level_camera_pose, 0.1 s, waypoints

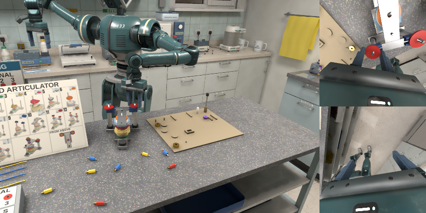R -649 259 1293, 0 100 0, -92 0 40, 110. L -103 458 991, 1 100 1, -93 1 38, 42. Base. Camera 600, 1 43 90, 100 -3 0
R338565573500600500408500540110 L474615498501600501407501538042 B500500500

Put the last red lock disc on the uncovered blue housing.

L474616498500600500407500538032
